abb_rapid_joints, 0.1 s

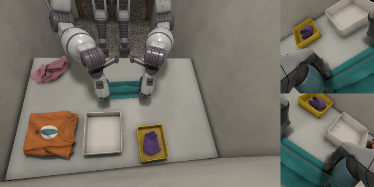R joints 37 13 -25 96 16 -97 27, 658 -85 46, -35 2 -94, 94 2 -34, 33, tips 21 30 153, 30 86 155, 6 82 154. L joints 36 15 -23 96 19 -97 25, 662 124 50, -34 -3 -94, -94 1 34, 33, tips 21 -30 153, 31 -85 155, 6 -82 154. Torso joints 550. Base. Camera 1035 -42 822, -40 18 -90, 14 98 13
T_ROB_R: MoveAbsJ [36.5,12.6,-25.5,95.9,16.4,-97.4,26.6], vmax, fine, tool0;
T_ROB_R: g_MoveTo 33.2;
T_ROB_R: Set_thumb [21.5,30.1,153.4];
T_ROB_R: Set_index [30.0,85.7,154.8];
T_ROB_R: Set_middle [5.9,81.7,154.2];
T_ROB_L: MoveAbsJ [36.2,15.4,-23.2,96.5,19.0,-96.8,25.1], vmax, fine, tool0;
T_ROB_L: g_MoveTo 33.5;
T_ROB_L: Set_thumb [21.3,-29.7,153.3];
T_ROB_L: Set_index [31.0,-85.0,154.7];
T_ROB_L: Set_middle [5.6,-82.1,153.7];
Set_torso [550.0];
Set_base [0.0,0.0,0.0];

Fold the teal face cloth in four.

T_ROB_R: MoveAbsJ [36.8,12.5,-25.5,95.5,16.4,-97.3,26.4], vmax, fine, tool0;
T_ROB_R: g_MoveTo 42.8;
T_ROB_R: Set_thumb [21.7,26.6,153.2];
T_ROB_R: Set_index [30.0,88.7,154.8];
T_ROB_R: Set_middle [5.8,89.3,154.1];
T_ROB_L: MoveAbsJ [36.4,15.4,-23.2,96.2,19.1,-96.7,25.0], vmax, fine, tool0;
T_ROB_L: g_MoveTo 42.4;
T_ROB_L: Set_thumb [21.1,-26.0,152.8];
T_ROB_L: Set_index [30.0,-89.0,154.7];
T_ROB_L: Set_middle [5.6,-89.1,154.7];
Set_base [-0.1,0.0,0.0];
